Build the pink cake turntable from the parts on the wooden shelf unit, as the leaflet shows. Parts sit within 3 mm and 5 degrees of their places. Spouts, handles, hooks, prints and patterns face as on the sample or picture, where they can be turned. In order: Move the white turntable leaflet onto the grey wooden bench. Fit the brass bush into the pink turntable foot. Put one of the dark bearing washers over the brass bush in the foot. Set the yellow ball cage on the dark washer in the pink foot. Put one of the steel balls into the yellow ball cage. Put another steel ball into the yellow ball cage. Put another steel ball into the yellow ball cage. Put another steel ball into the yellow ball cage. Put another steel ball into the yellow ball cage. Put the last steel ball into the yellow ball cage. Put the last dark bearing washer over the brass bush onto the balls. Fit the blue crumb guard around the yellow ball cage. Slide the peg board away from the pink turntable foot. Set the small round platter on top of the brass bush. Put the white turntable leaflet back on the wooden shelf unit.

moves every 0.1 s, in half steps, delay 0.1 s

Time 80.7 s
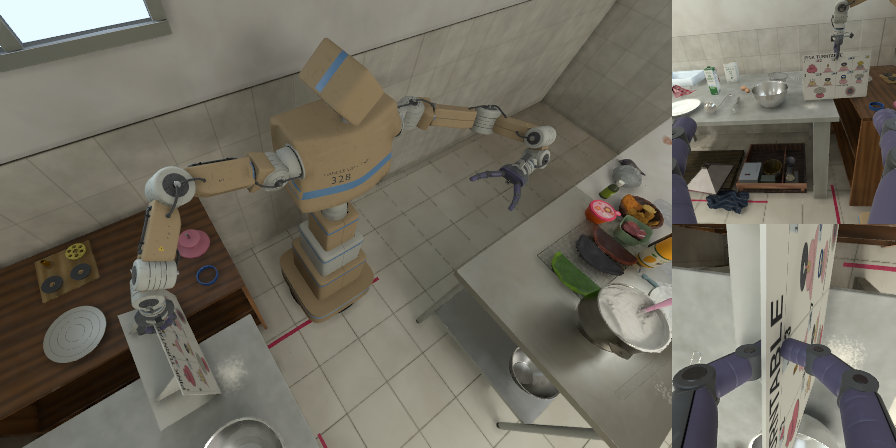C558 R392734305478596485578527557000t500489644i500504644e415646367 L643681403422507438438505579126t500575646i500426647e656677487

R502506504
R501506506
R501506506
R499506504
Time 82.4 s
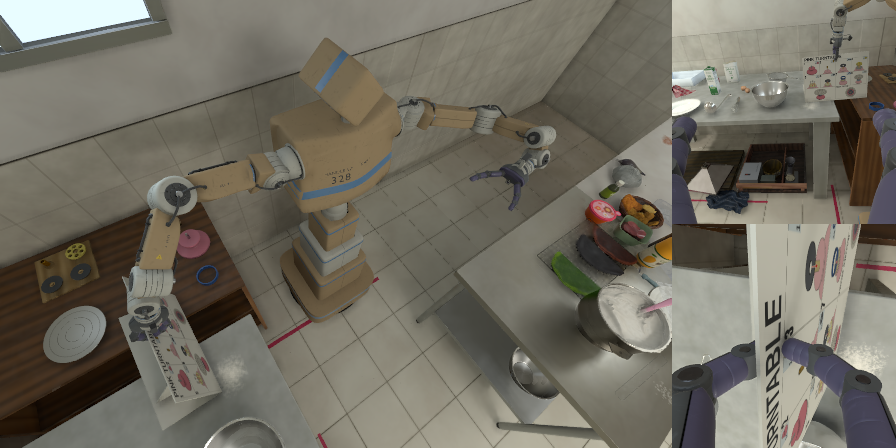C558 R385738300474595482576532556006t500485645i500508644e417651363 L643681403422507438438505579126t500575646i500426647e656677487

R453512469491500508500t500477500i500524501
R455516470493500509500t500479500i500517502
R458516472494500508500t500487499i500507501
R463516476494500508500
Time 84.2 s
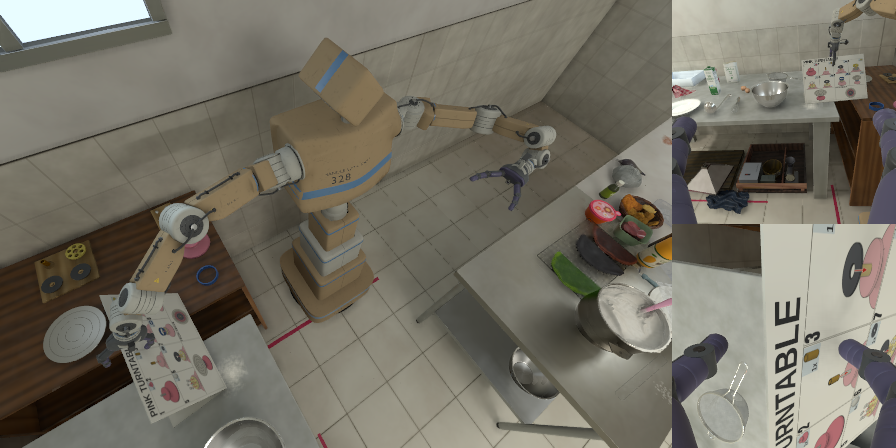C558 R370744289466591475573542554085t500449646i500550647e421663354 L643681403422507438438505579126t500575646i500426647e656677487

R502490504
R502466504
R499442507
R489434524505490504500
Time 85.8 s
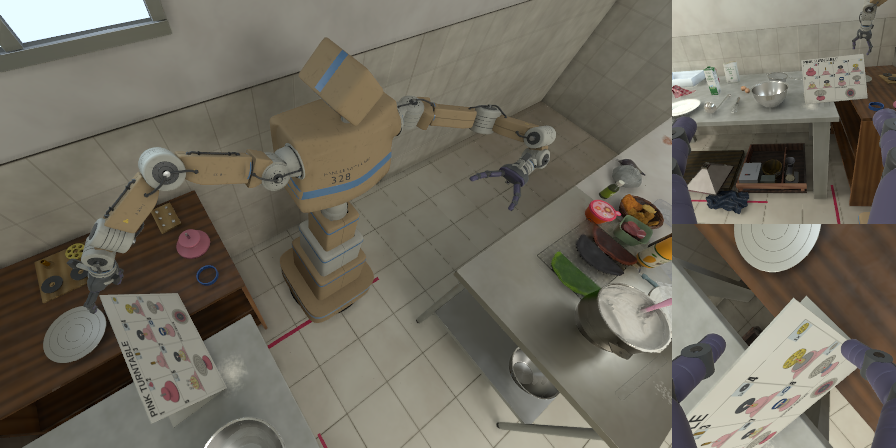C558 R345731332463591482512524596086t500448646i500551647e407643383 L643681403422507438438505579126t500575646i500426647e656677487

R457500578517466511500
R459510572518466509500
R461520566518468509500
R467536558515468509500
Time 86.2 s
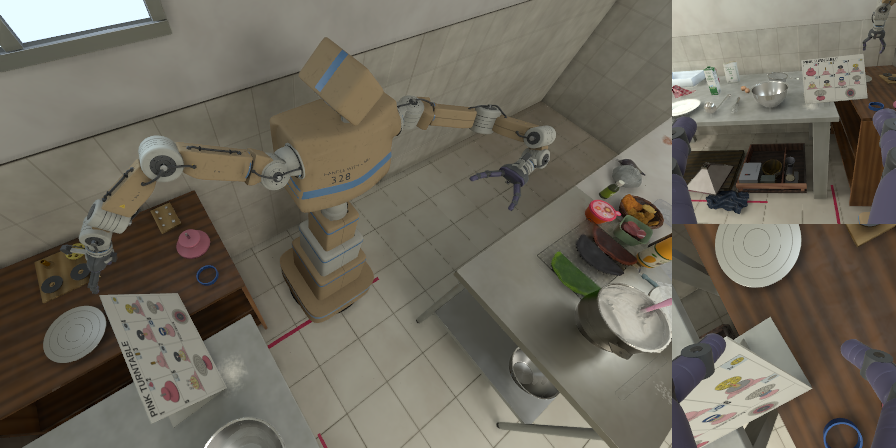C558 R336734347461591484487512598086t500448646i500551647e405643388 L643681403422507438438505579126t500575646i500426647e656677487

R472546549515468509500
R479546537514474508500
R486540527511480506500
R493522515505490504500
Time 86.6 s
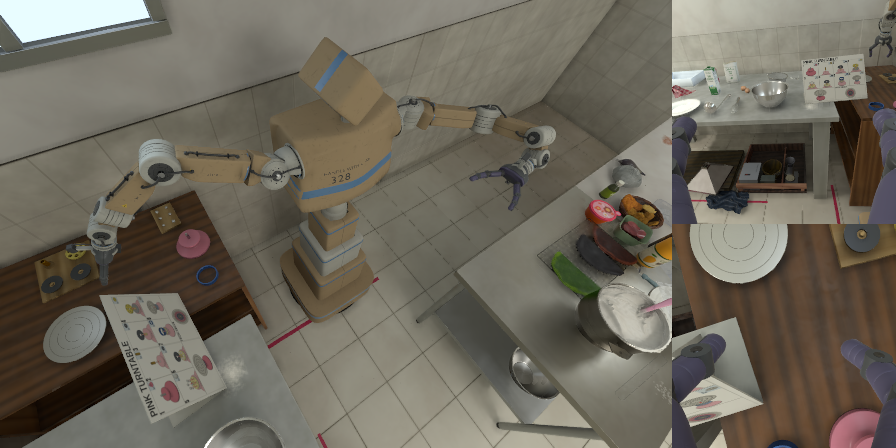C558 R331743355459590485467501595086t500448646i500551647e403649388 L643681403422507438438505579126t500575646i500426647e656677487

hold
hold
hold
B498498500
R500498503 B493494500
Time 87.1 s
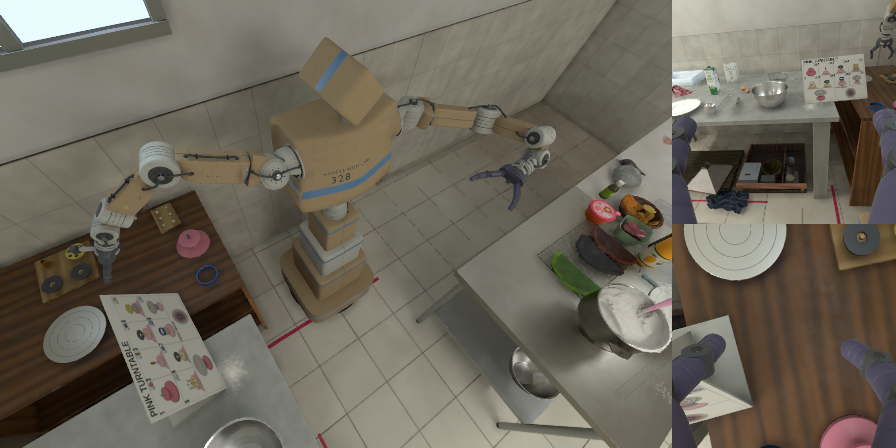C558 R331744356459590485466500594086t500448646i500551647e402649388 L643681403422507438438505579126t500575646i500426647e656677487

B485488500
B478481500
B471475499
R493502502500498500500 B465470499
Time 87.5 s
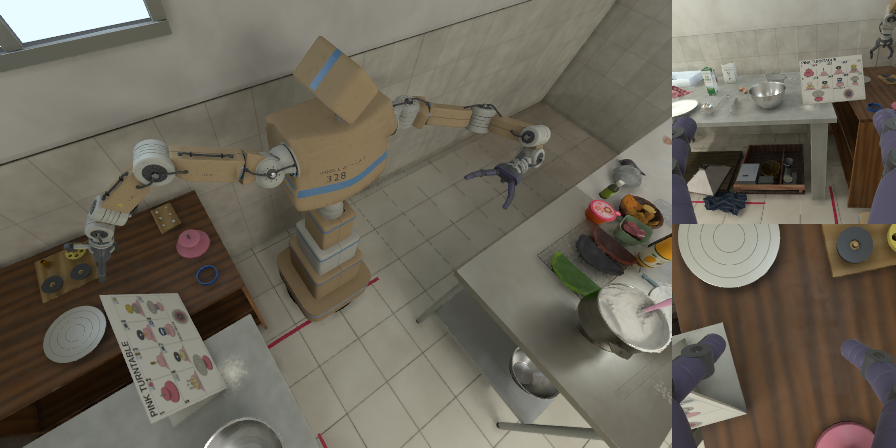C558 R323744358458590485466500594086t500448646i500551647e391649391 L635681406422507438439505579126t500575646i500426647e645677490

B460466499
R497500500500500500500 B458464500
R500498500 B458464500
B459465499
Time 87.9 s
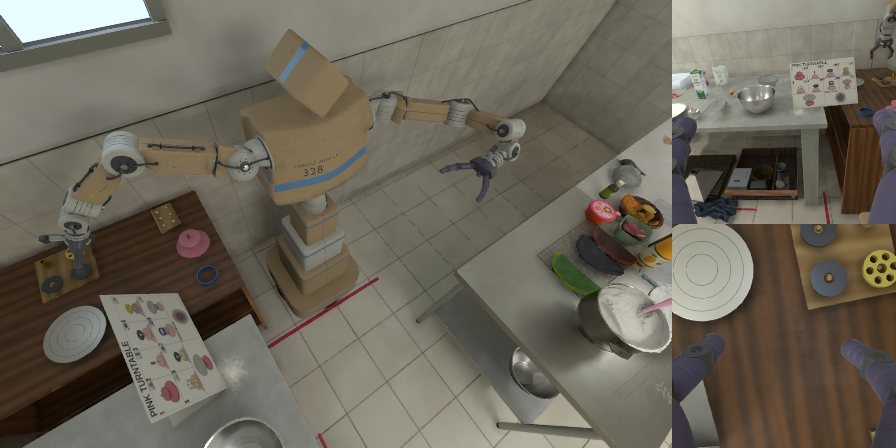C558 R300745365458590485466500594086t500448646i500551647e370649397 L613681412422507438439505579126t500575646i500426647e624677496

B460466499
B464469499
B469473500
B475479500
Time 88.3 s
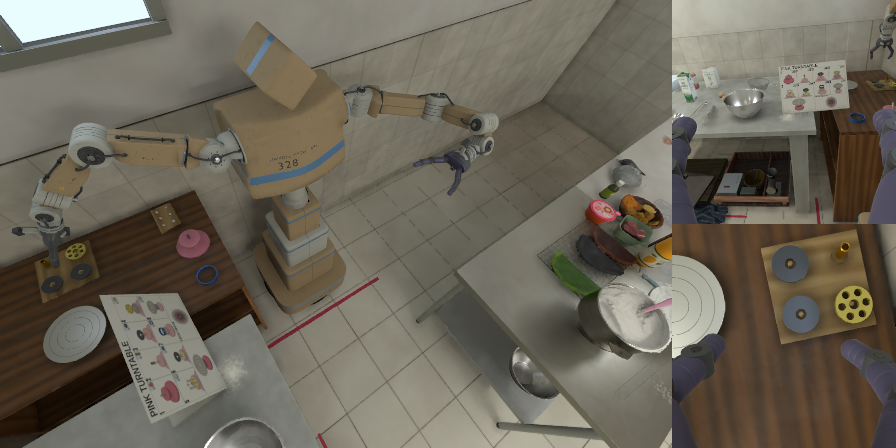C558 R280745371458590485466500594086t500448646i500551647e350649403 L592681417421507439439505579126t500575646i500426647e605677501

B483486500
B491492499
hold
hold
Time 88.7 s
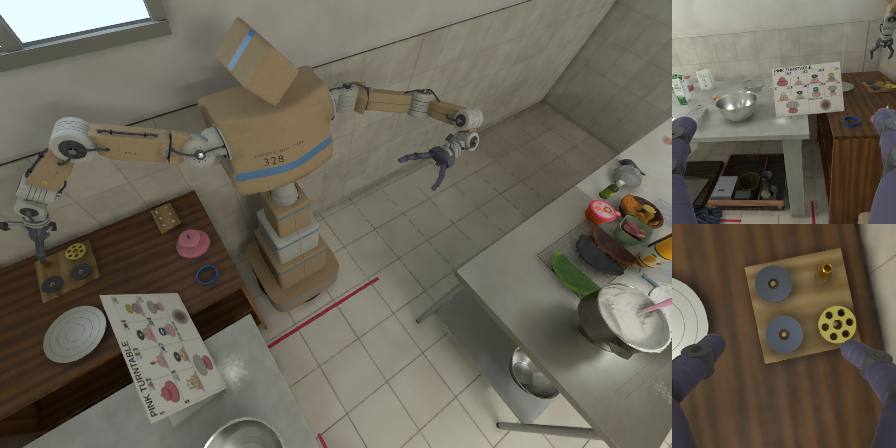C558 R272745374458590485466500594086t500448646i500551647e344649405 L584681419421507439439505579126t500575646i500426647e599677502

hold
hold
hold
hold
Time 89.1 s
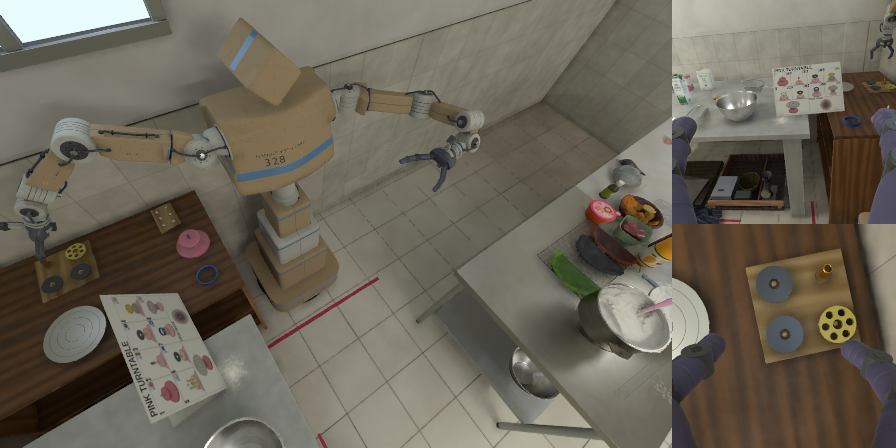C558 R273745373458590485466500594086t500448646i500551647e344649405 L585681419421507439439505579126t500575646i500426647e599677502

hold
hold
hold
R500500503 L500502503
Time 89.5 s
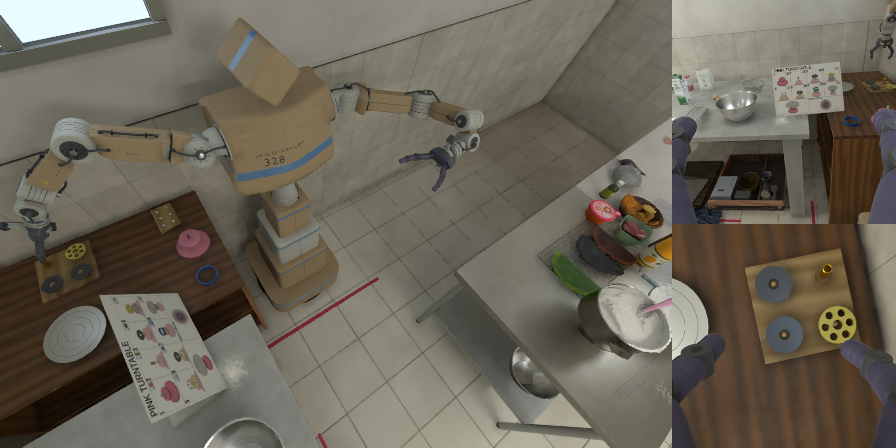C558 R273745373458590485466500594086t500448646i500551647e344649405 L585681419421507439439505579126t500575646i500426647e599677502

R500512503e505514491 L499512504e499514494
R500526503e507528485 L499526504e500530490
R500540503e507540485 L500540503e500542490
R500548503e503548487 L500550503e500548493
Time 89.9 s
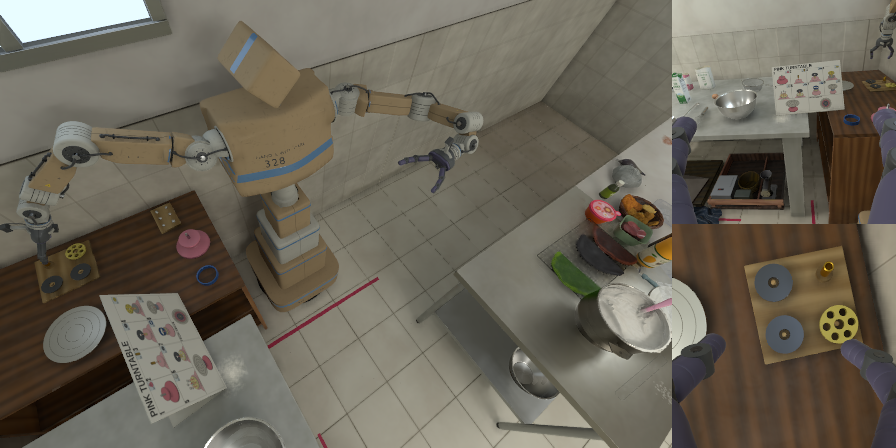C558 R273749373458590485467500594086t500448646i500551647e345654402 L585686419421507439439505579126t500575646i500426647e599682501

R500552503e501552488 L499554504e499550494
R500546503e503546490 L499546504e499546494
R500540503e503542492 L500540503e499542494
R500540503e503544492 L500542503e501544496
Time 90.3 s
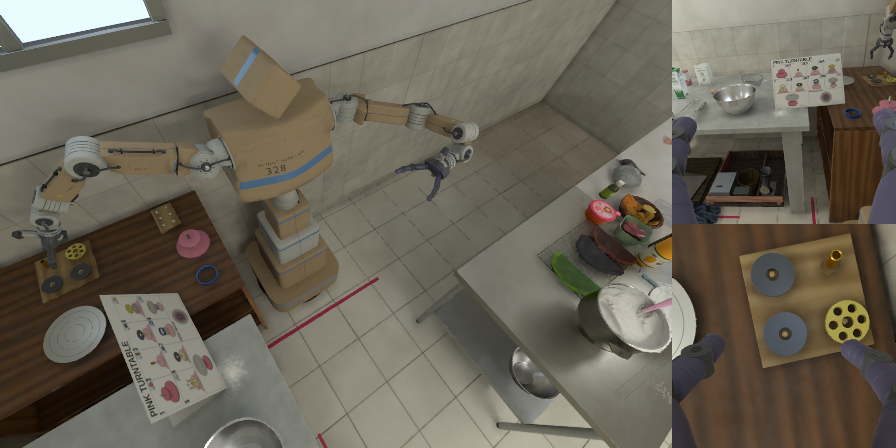C558 R273760373458590485467500594086t500448646i500551647e346665400 L585697419421507439439505579126t500575646i500426647e599693500

R500542503e503546492 L500544503e500546497
R500542503e503546492 L499544504e501548498
R499540502e503544492 L499540504e501546498
R500538503e503542492 L499538504e500544500
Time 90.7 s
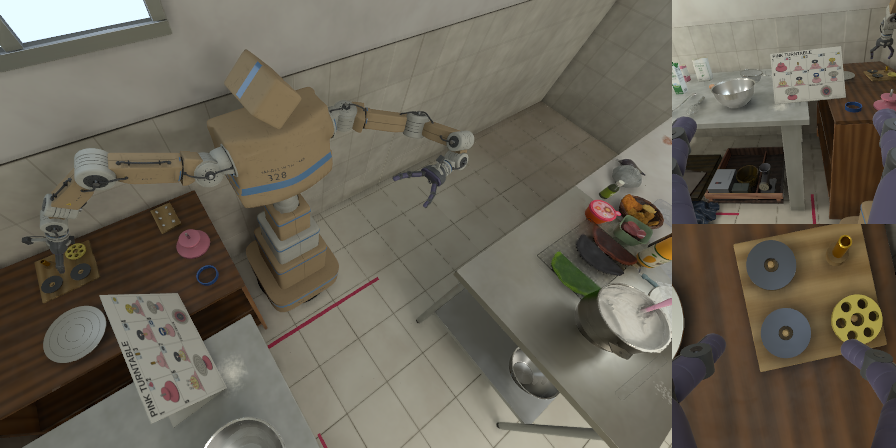C558 R273769373458590485467500594086t500448646i500551647e346674399 L585706419421507439439505579126t500575646i500426647e599702500

R500536503e505542491 L500538503e500542500
R500530503e506538492 L500532503e501542498
R500518503e506528492 L499518504e501530498
Re505510494 Le500512500
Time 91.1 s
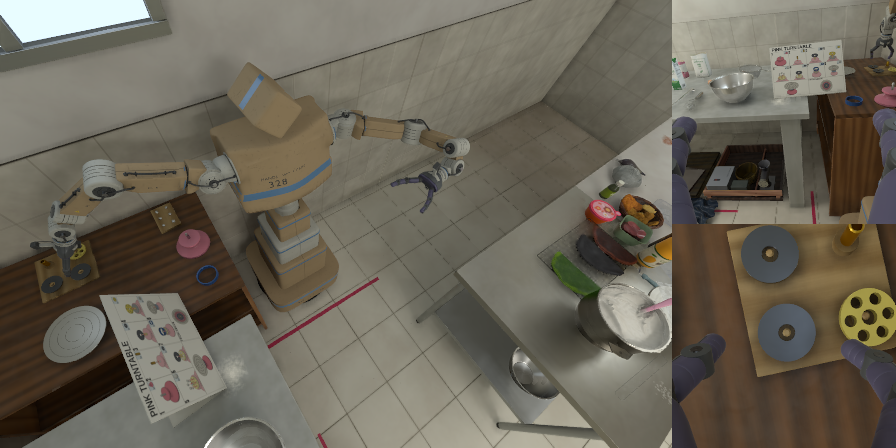C558 R273777373458590485467500594086t500448646i500551647e347682397 L585714419421507439439505579126t500575646i500426647e599711500

hold
hold
hold
hold
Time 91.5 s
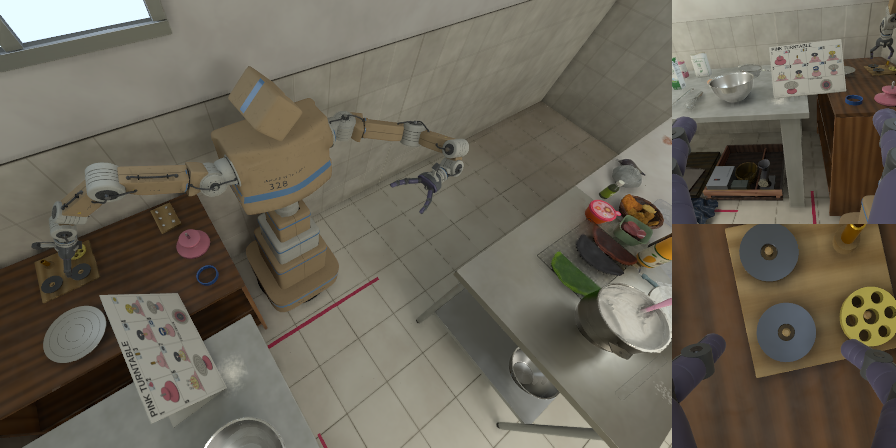C558 R272777373458590485467500594086t500448646i500551647e348682397 L585714419421507439439505579126t500575646i500426647e599711500

R496520502
R490540503
R488556503
R486562502
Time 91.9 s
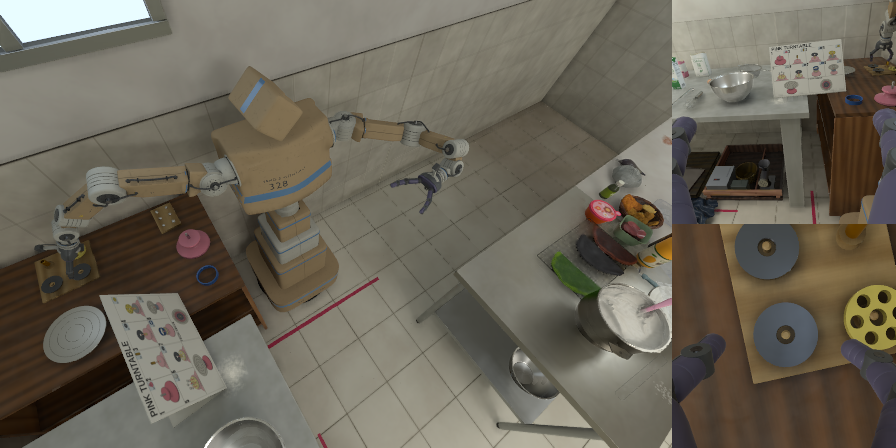C558 R271784373459590485467500594086t500448646i500551647e345689396 L585714419421507439439505579126t500575646i500426647e599711500

R489566501500500500500
R492560501
R496546502
R499532502 L500498503
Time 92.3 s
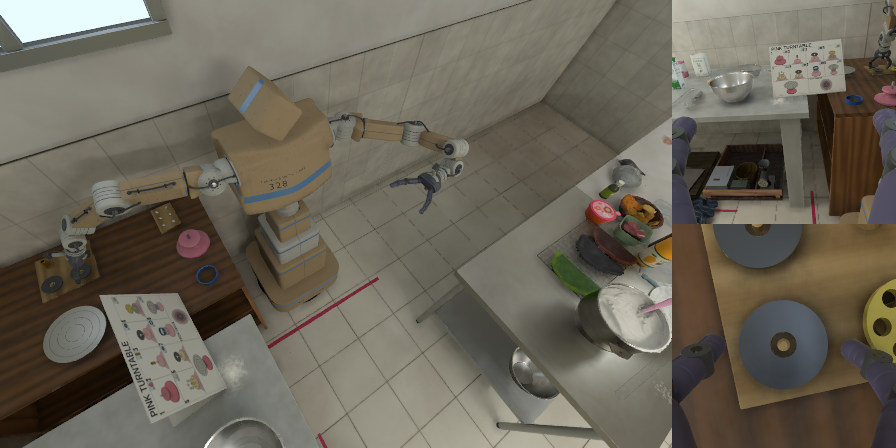C558 R269797373459590485466500594086t500448646i500551647e344702394 L585714419421507439439505579126t500575646i500426647e599711500

R500516503
hold
hold
hold
R500496503
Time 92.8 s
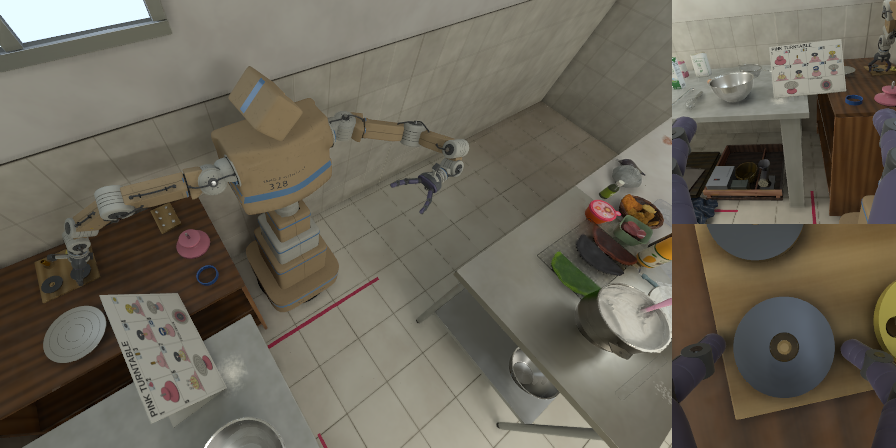C558 R269799373458590485466500594086t500448646i500551647e344704394 L585714419421507439439505579126t500575646i500426647e599711500

R500490500
hold
hold
hold
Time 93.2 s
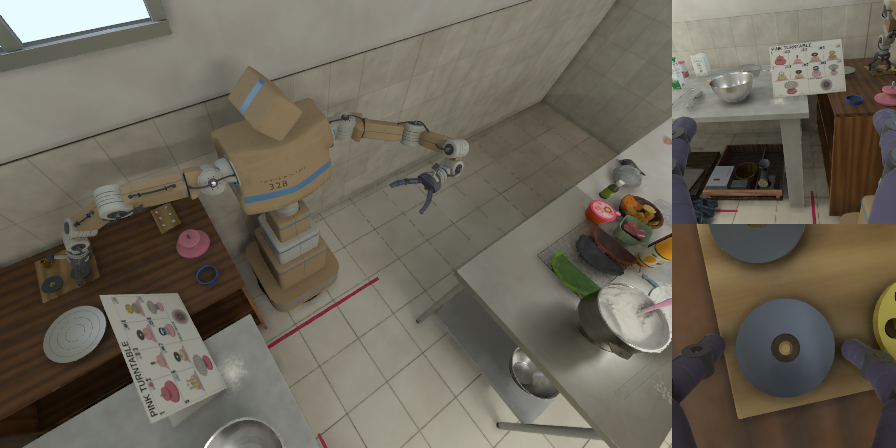C558 R269799373459590485467500594086t500448646i500551647e344703394 L585714419421507439439505579126t500575646i500426647e599711500

R500496503t500506500i500495500
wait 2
Ri500495500
Ri500495500
Ri500495500
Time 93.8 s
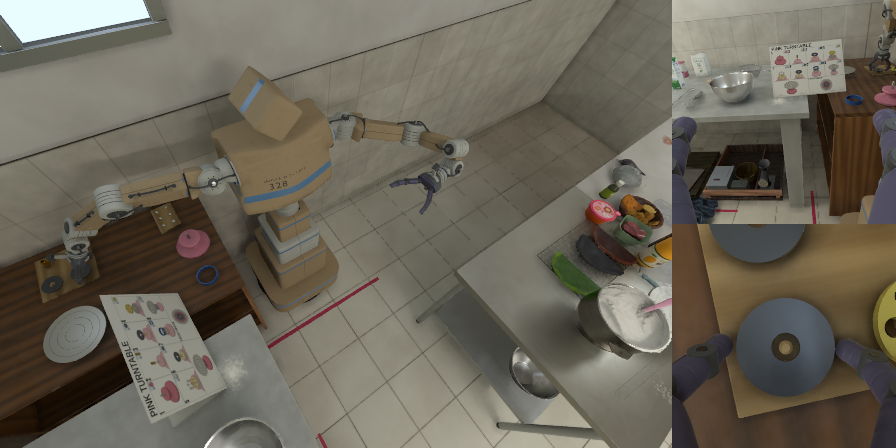C558 R269799373459590485467500594075t500454646i500545647e344703394 L585714419421507439439505579126t500575646i500426647e599711500

Rt500502500i500495500
Rt500503500i500495500
Rt500503500i500495500
Rt500504500i500499500
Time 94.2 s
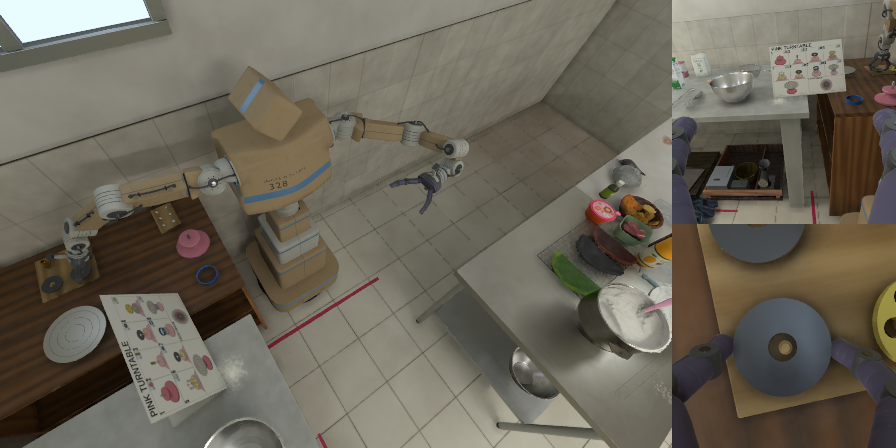C558 R269799373459590485467500594067t500457646i500540647e344703394 L585714419421507439439505579126t500575646i500426647e599711500

Rt500502500i500497500
Rt500505500i500491499
Rt500505500i500489499
Rt500507499
R502496504
R509496505
R518496506
R529498505i500490499
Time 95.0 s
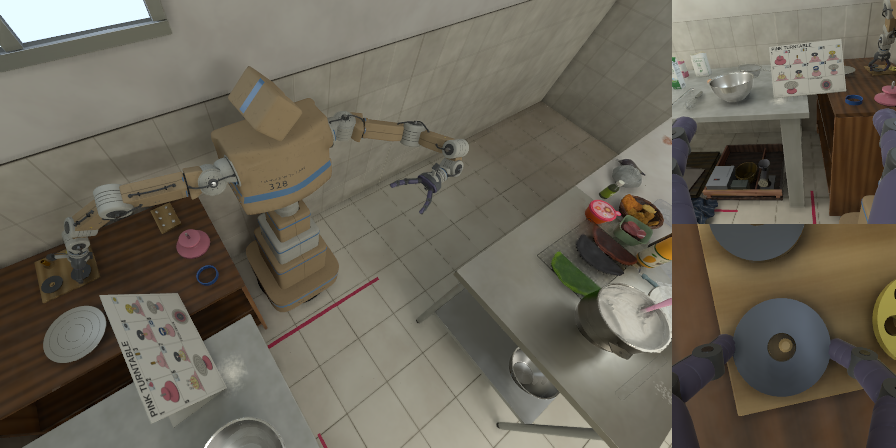C558 R270798373458590485467500594065t500457646i500539647e344701394 L585714419421507439439505579126t500575646i500426647e599711500

R541498506
R552496507
R560496508
R558496507
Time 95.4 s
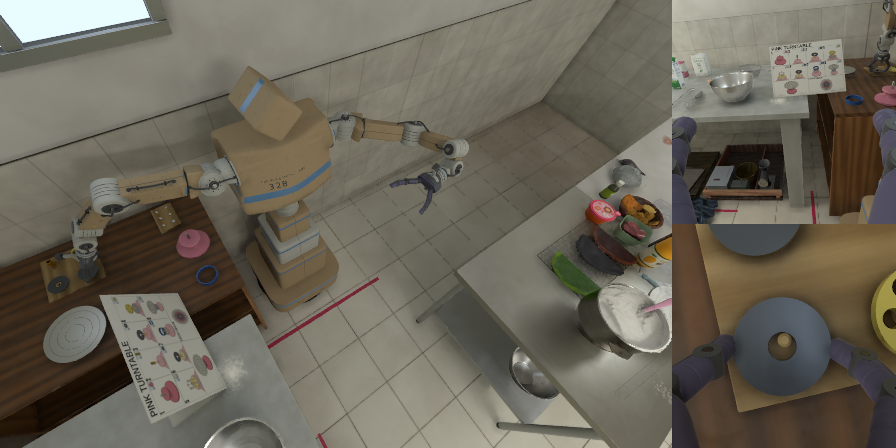C558 R279798374458590485467500594065t500457646i500539647e345692394 L585714419421507439439505579126t500575646i500426647e599711500

R554496506
R545496507
R532496507
R516496505
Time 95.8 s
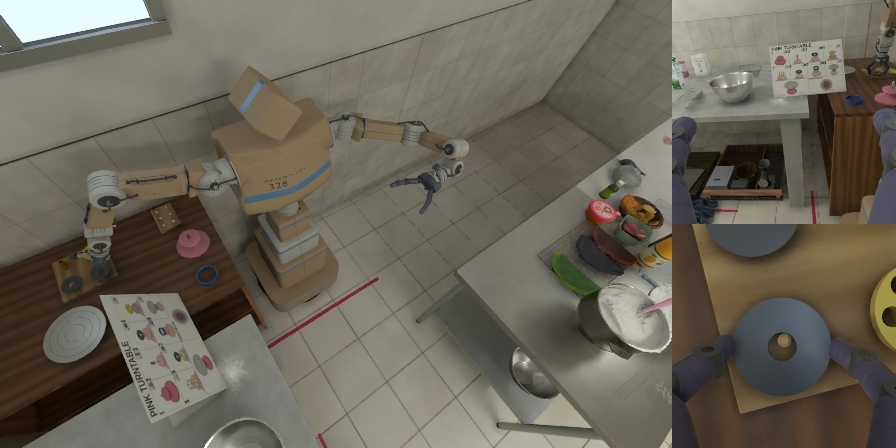C558 R289798375458590485466500594065t500457646i500539647e347687395 L585714419421507439439505579126t500575646i500426647e599711500

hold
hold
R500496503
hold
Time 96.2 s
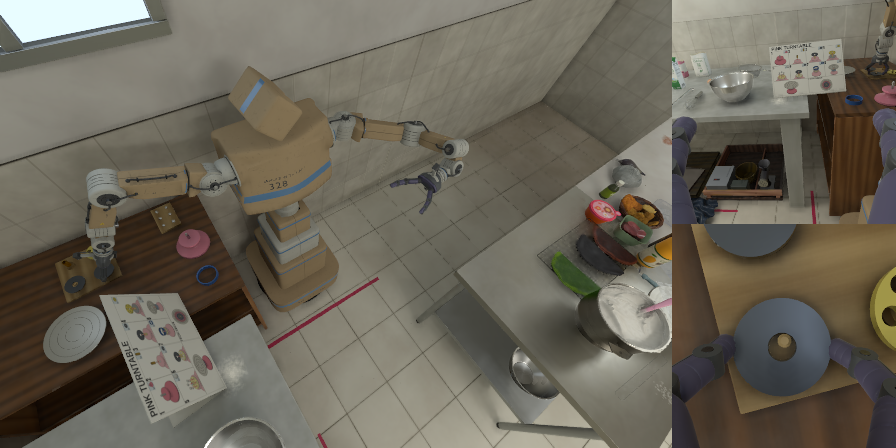C558 R291798375459590485466500594065t500457646i500539647e347687395 L585714419421507439439505579126t500575646i500426647e599711500

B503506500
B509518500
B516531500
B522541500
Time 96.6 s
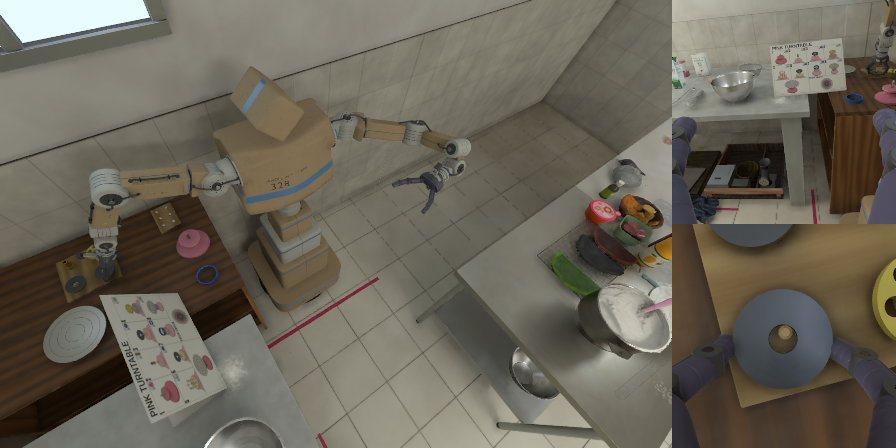C558 R297799376459590485466500594059t500460646i500535647e354686396 L591714420421507439439505579126t500575646i500426647e607711501

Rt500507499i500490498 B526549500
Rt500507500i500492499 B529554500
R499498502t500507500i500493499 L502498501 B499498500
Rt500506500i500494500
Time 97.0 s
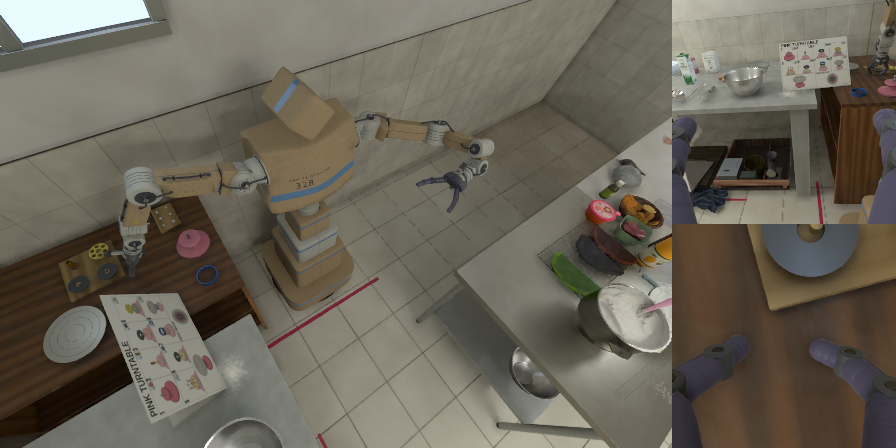C558 R321794379457589485467500594039t500469645i500525645e373686399 L618716421421506439439504579126t500575646i500426647e626710502

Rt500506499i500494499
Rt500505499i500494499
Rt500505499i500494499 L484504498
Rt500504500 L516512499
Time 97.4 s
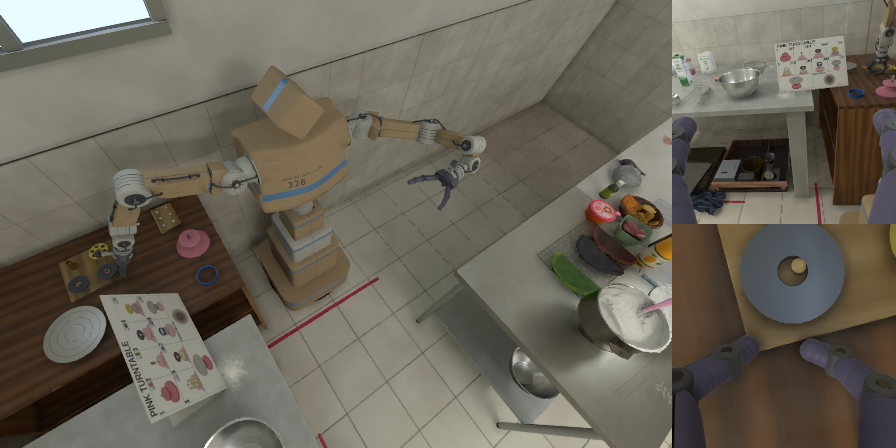C558 R306800376460590485466500594026t500475644i500518644e364687397 L599713421422508439439506579126t500575646i500426647e616711503

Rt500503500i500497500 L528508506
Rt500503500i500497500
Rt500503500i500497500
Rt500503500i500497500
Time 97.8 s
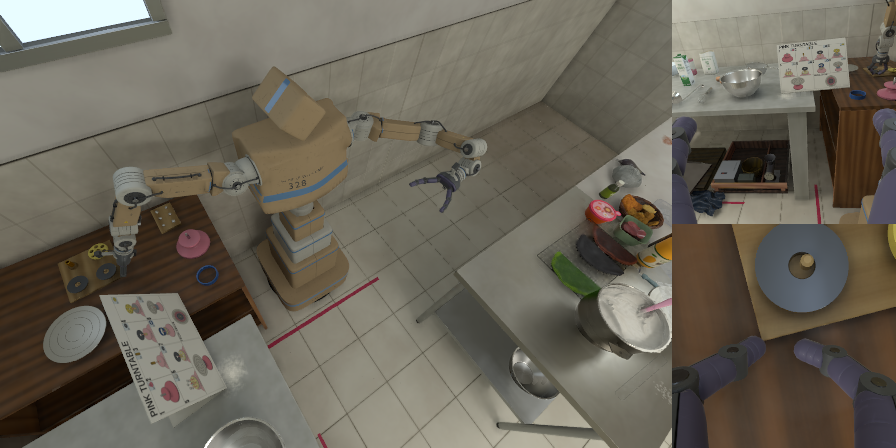C558 R309798377458590485466500594018t500479644i500514644e364686397 L603714421421507439439505579126t500575646i500426647e617710502

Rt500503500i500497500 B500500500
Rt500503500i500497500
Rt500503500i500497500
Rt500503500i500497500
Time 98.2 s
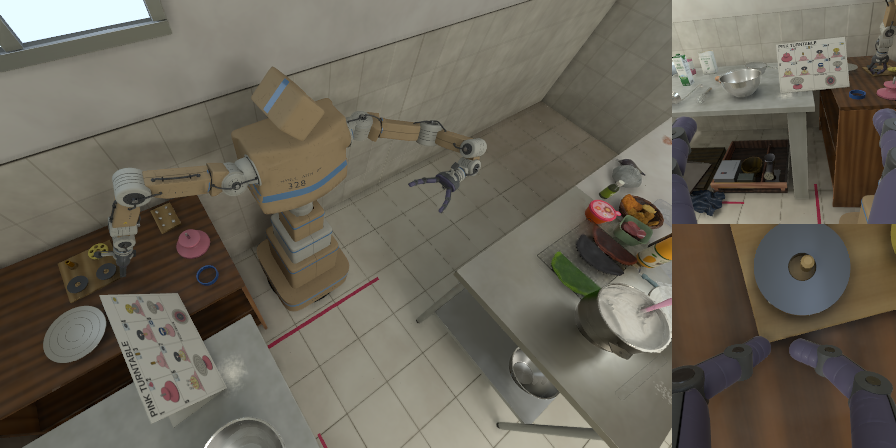C558 R308798376459590485466500594011t500483644i500511644e364686397 L603714421421507439439505579126t500575646i500426647e617710502

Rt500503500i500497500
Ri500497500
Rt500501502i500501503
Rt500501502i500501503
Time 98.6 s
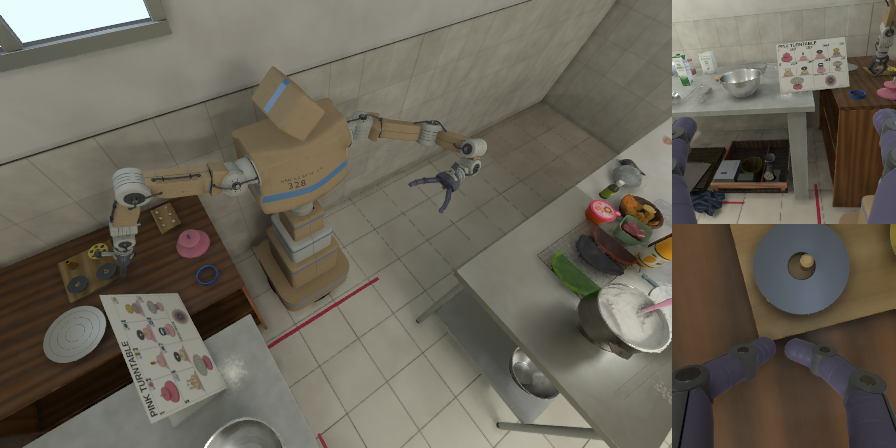C558 R308798376459590485466500594006t500486645i500508645e364686397 L603714421421507439439505579126t500575646i500426647e617710502

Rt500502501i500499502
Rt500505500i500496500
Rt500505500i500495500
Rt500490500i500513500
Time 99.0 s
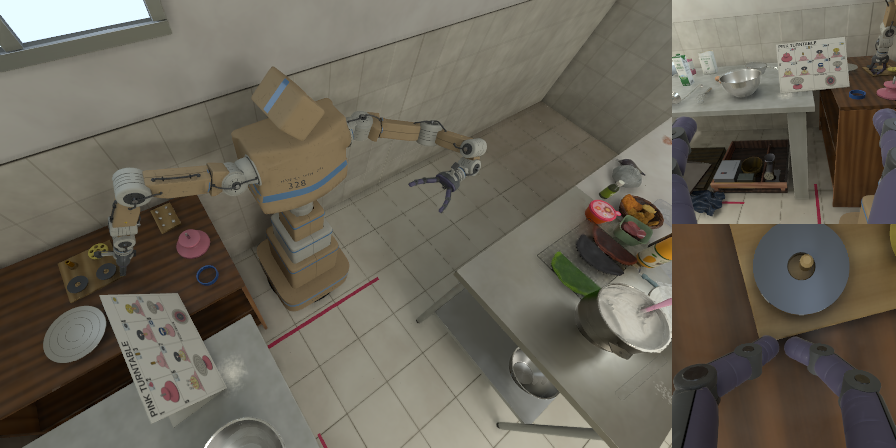C558 R308798376459590485466500594000t500490646i500507647e364686397 L603714421421507439439505579126t500575646i500426647e617710502

Rt500476500i500527500
Rt500467500i500537500
Rt500471500i500533500
Ri500521499
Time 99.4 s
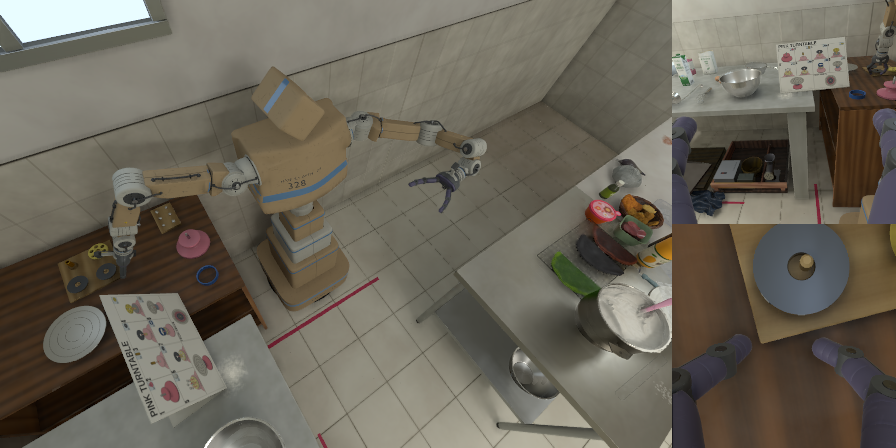C558 R308798376459590485466500594065t500458647i500540648e364686397 L603714421421507439439505579126t500575646i500426647e617710502

hold
hold
hold
R494498505
R480498510
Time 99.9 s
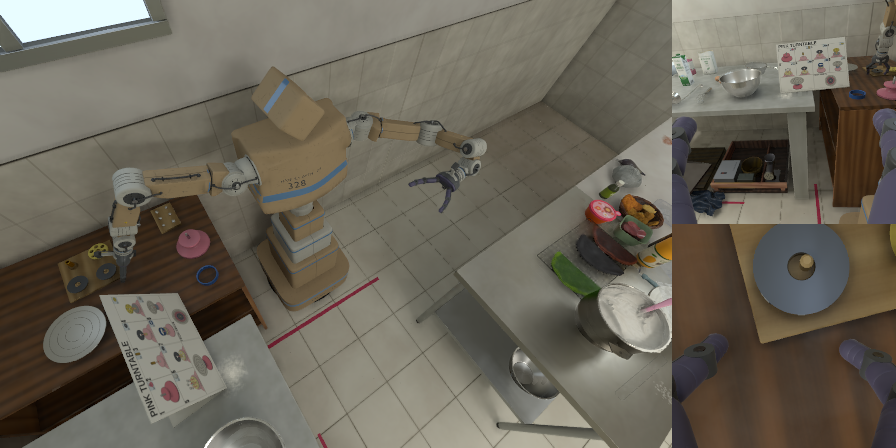C558 R308798376459590485466500594083t500450646i500550646e364687397 L603714421421507439439505579126t500575646i500426647e617710502

R474498510
hold
hold
hold
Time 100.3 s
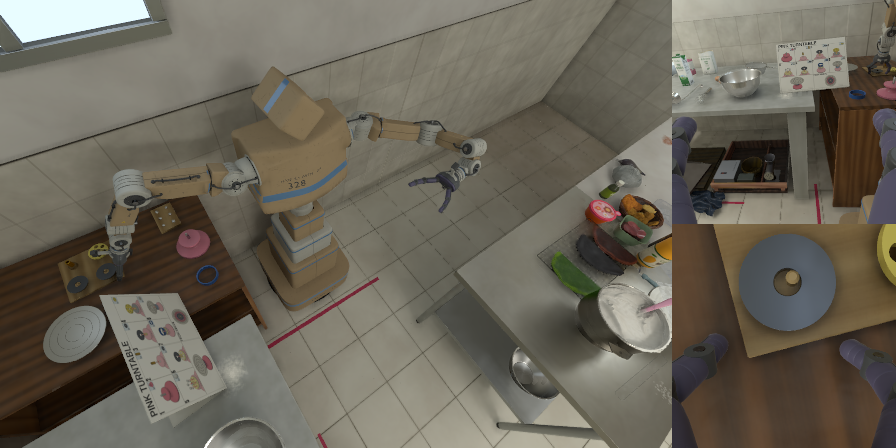C558 R305798378459590485466500594083t500450646i500550646e364688397 L603714421421507439439505579126t500575646i500426647e617710502

R484496498
R468498493
R457500487
R455498486
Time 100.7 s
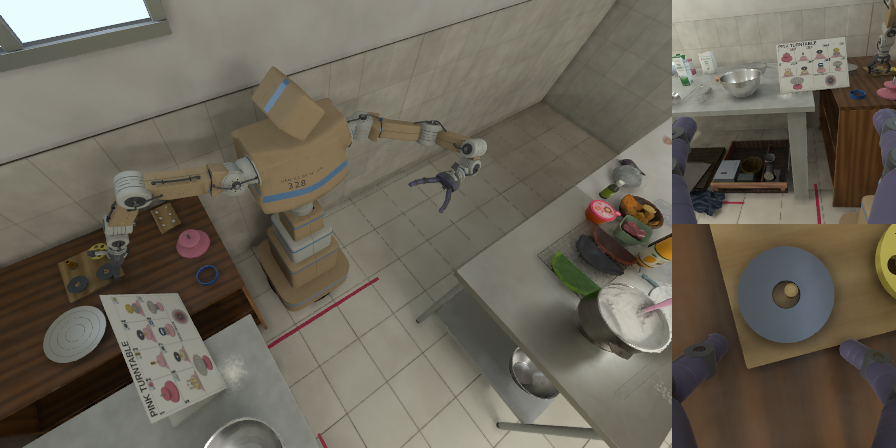C558 R300798376459590485466500594083t500450646i500550646e363692396 L603714421421507439439505579126t500575646i500426647e617710502

R460496489
R471496492
hold
R497498500
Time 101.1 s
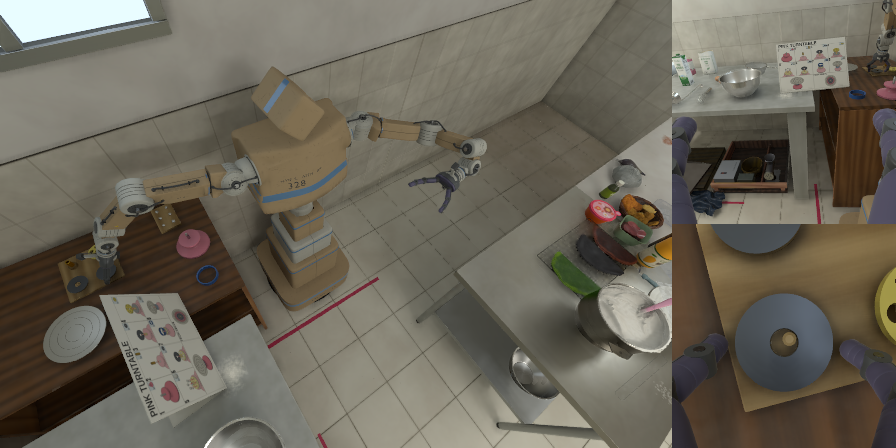C558 R293798374459590485466500594083t500450646i500550646e362697395 L603714421421507439439505579126t500575646i500426647e617710502

hold
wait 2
Rt500506500i500495500
hold
Ri500495500
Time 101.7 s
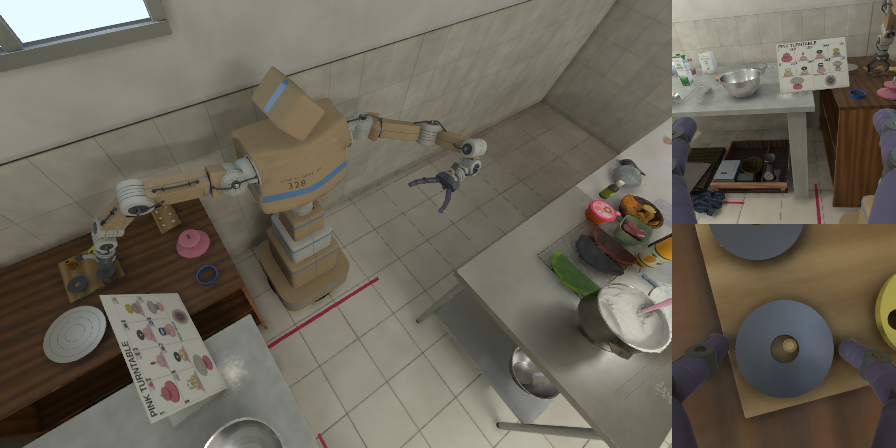C558 R293798374459590485466500594076t500454646i500547646e362697395 L603714421421507439439505579126t500575646i500426647e617710502

Ri500495500
Ri500495500
Rt500501500i500495500
Rt500504500i500495500
Ri500499500
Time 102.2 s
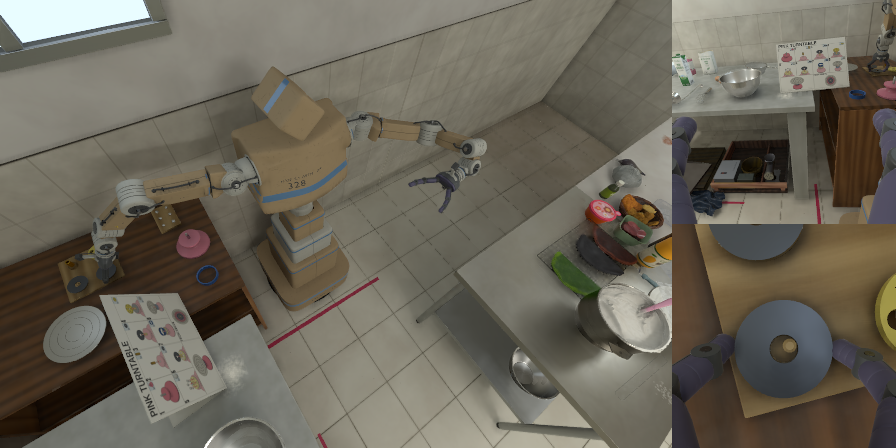C558 R293798374459590485466500594068t500457646i500541646e362697395 L603714421421507439439505579126t500575646i500426647e617710502

Rt500500499i500499500
Rt500503500i500493500
Rt500507499i500487499
Rt500508499i500486498
Rt500509499i500486498
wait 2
R510496503
R520496503
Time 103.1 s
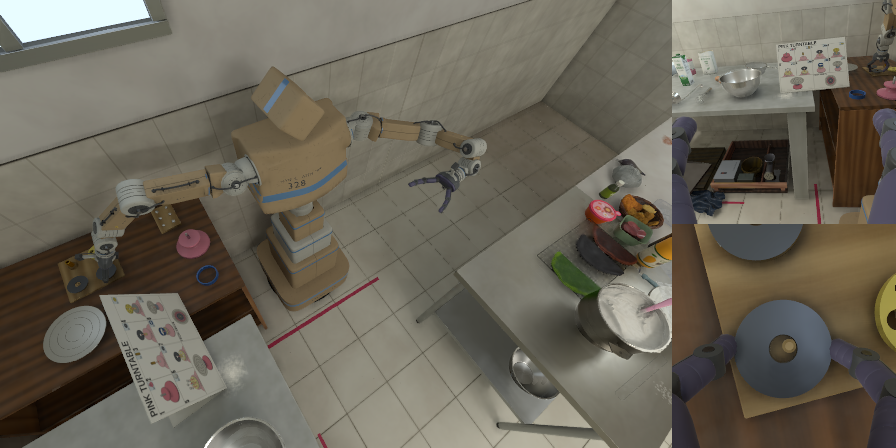C558 R293798374458590485466500594065t500458646i500540646e363696395 L603714421421507439439505579126t500575646i500426647e617710502

R534496506
R544496509
R557496508
R565496507
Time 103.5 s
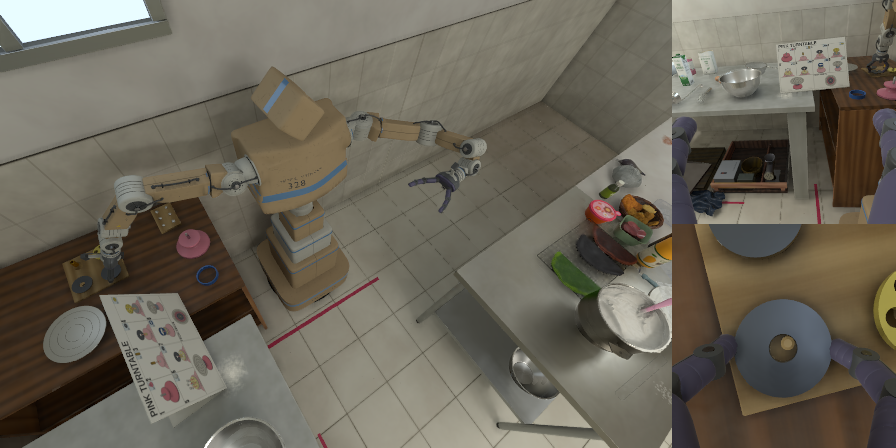C558 R300798374458590485466500594065t500458646i500540646e364690395 L603714421421507439439505579126t500575646i500426647e617710502

R572496508
R574496509
R574496509
R577498509
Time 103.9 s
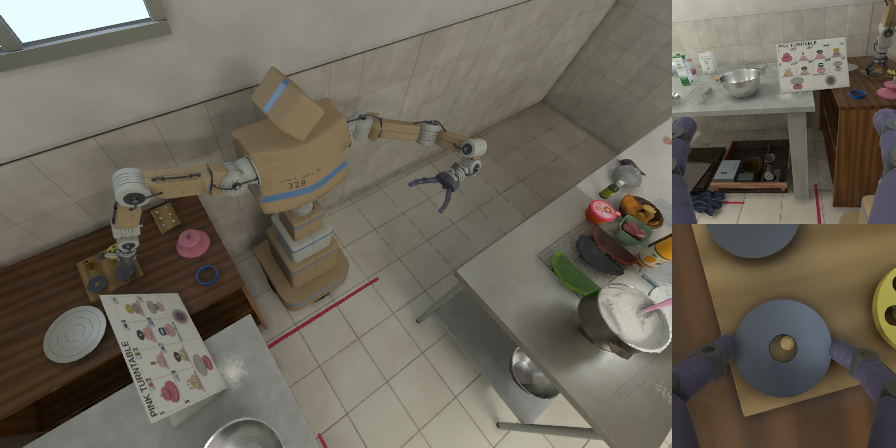C558 R315798376458590485466500594065t500458646i500540646e366683396 L603714421421507439439505579126t500575646i500426647e617710502

R574498509e504480508
R575498510
R574498509
R569498508
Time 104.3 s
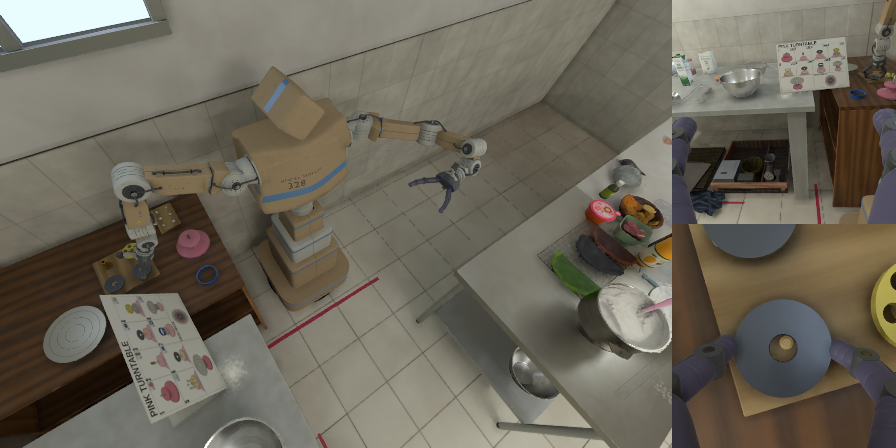C558 R331798377458590485466500594065t500458646i500540646e367680397 L603714421421507439439505579126t500575646i500426647e617710502

R562496508
R554496506
R541498506
R529498505
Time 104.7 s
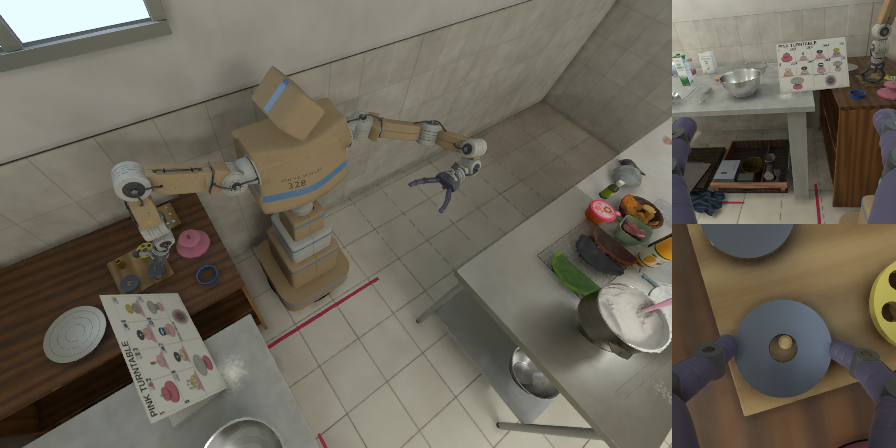C558 R343798378458590485466500594065t500458646i500540646e368679396 L603714421421507439439505579126t500575646i500426647e617710502

R515498504
R506498502
hold
hold
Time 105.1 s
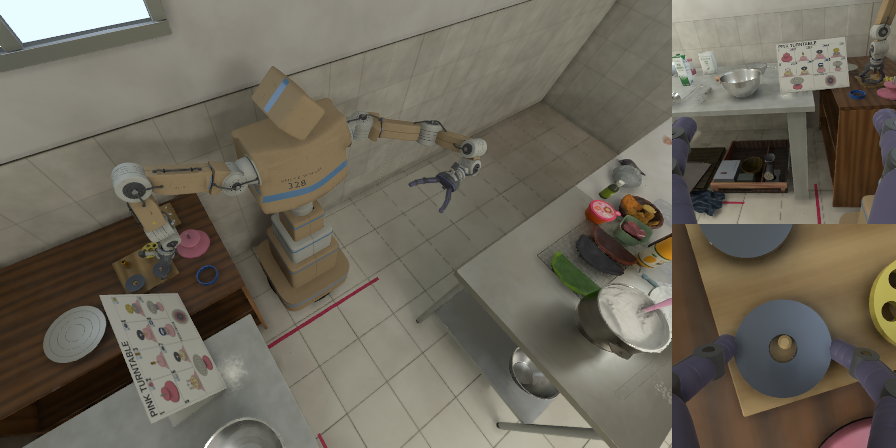C558 R346798378459590485466500594065t500458646i500540646e368679396 L603714421421507439439505579126t500575646i500426647e617710502

hold
hold
R499498502
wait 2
Rt500505500i500493500
R499498502t500501500i500500501
Rt500498500i500502500
Rt500496500i500504500
Rt500491500i500509500
Rt500493500i500508500
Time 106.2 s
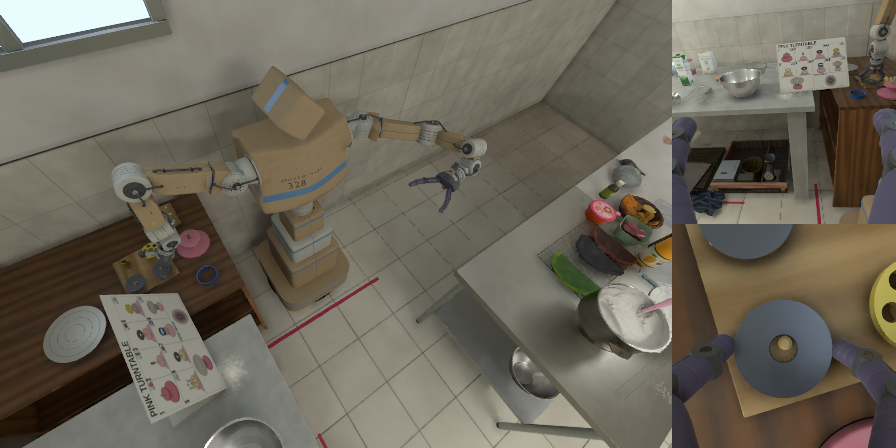C558 R346798378459590485466500594075t500453646i500545647e368679396 L603714421421507439439505579126t500575646i500426647e617710502

Rt500496500i500505500
hold
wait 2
R499482502t500501500
R499456502
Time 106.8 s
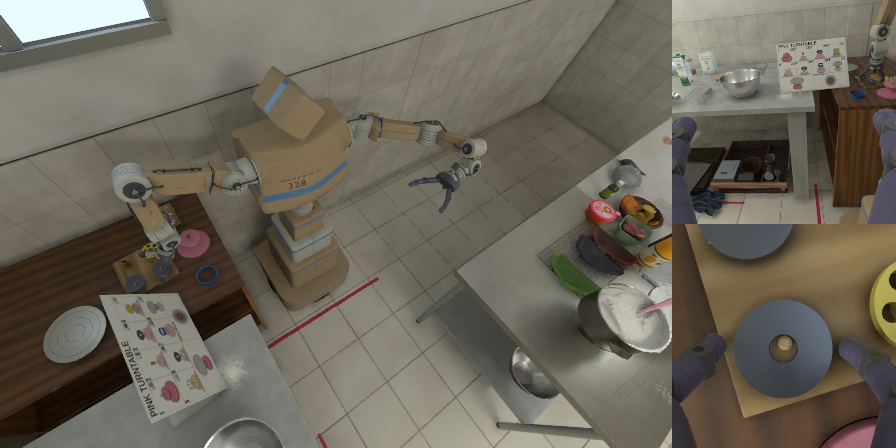C558 R346798378459590485466500594084t500449646i500549647e368678396 L603714421421507439439505579126t500575646i500426647e617710502

R489430504499500502500
R473416509498500506500
R455412513495498509500
R437422517496498512500
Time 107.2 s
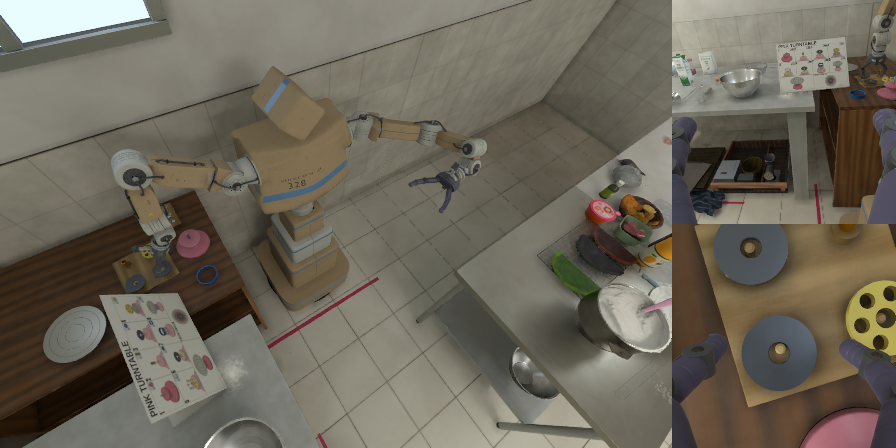C558 R342784379456588484466500594083t500450646i500549647e373665404 L603714421421507439439505579126t500575646i500426647e617710502

R418440520496498512500
R407466522497498510500
R410486521495498509500e481512534
R425496518497498508500e479518524
